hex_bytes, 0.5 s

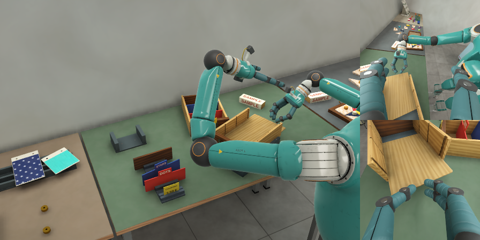R 395 897 1276, -71 64 -30, -39 0 92, 16, tips 0 -17 146, 12 16 146, -12 16 146. L 294 609 1118, 84 45 30, 39 -13 -91, 126, tips 0 75 145, 12 -74 147, -12 -74 147. Base. Camera 970, -2 57 82, 100 3 0

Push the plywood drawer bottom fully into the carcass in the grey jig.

8367F2858800800800F498008388088007B48008007B6800800800800800800800000800800800800800800800800800800800800
